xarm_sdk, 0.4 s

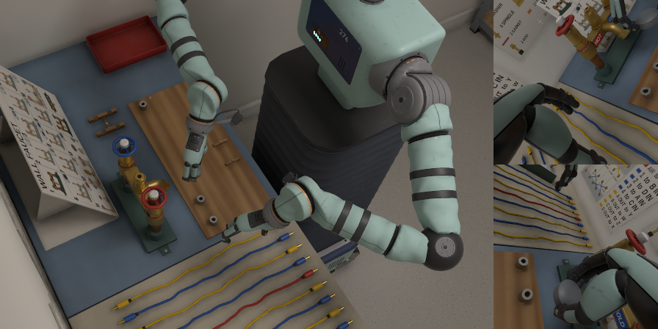R 430 26 128, 0 1 -100, 76 65 1, 30, tips 13 17 104, 20 59 105, 5 60 105. L 412 239 153, 0 0 -100, -94 33 0, 71, tips 13 2 105, 20 -81 105, 5 -81 105. Base. Camera 813 695 1458, -32 -40 -86, -86 50 9
right.set_servo_cartesian([429.7, 26.4, 128.4, 179.7, -0.2, 130.7])
right.set_gripper_position(315)
right.move_thumb(13.0, 17.0, 104.5)
right.move_index(19.9, 59.3, 105.1)
right.move_middle(5.5, 59.7, 105.2)
left.set_servo_cartesian([411.7, 238.9, 153.0, 179.8, -0.2, -109.6])
left.set_gripper_position(744)
left.move_thumb(13.0, 2.1, 104.9)
left.move_index(20.4, -80.8, 105.4)
left.move_middle(5.5, -81.2, 105.2)
base.move(0.0, 0.0, 0.0)

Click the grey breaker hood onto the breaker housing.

right.set_servo_cartesian([506.0, 10.4, 188.0, 179.8, -0.1, 124.2])
right.set_gripper_position(160)
right.move_thumb(13.9, 30.2, 101.7)
right.move_index(19.0, 53.2, 103.8)
right.move_middle(5.2, 52.7, 103.3)
left.set_servo_cartesian([411.6, 239.0, 153.0, 179.8, -0.2, -109.6])
left.set_gripper_position(750)
left.move_index(20.4, -80.9, 105.4)
left.move_middle(5.4, -80.6, 105.1)
base.move(-0.1, 0.0, 0.0)
